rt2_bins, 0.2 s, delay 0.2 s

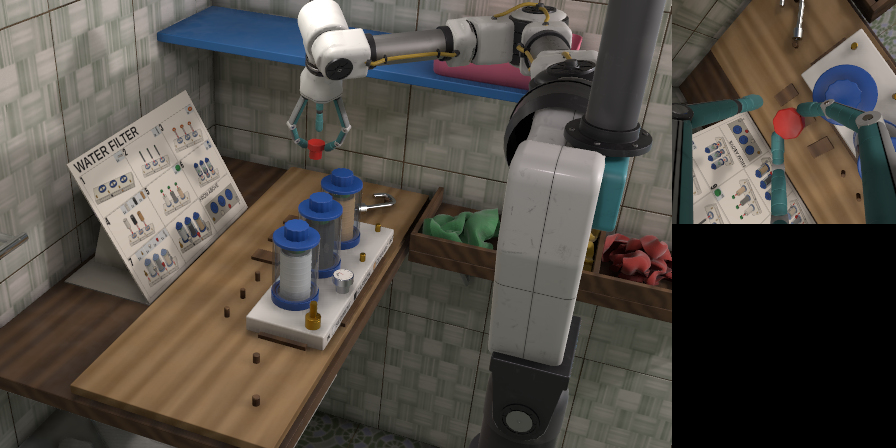R 511 -554 1036, 16 -40 -90, -34 84 -43, 41, tips 0 -33 200, 16 14 201, -26 6 202. Base. Camera -25 841 1702, 29 -82 -50, -93 -36 5

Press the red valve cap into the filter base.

0 122 134 129 128 128 157 217 128 128 128 128 128 128 128 128 128 128 128 128
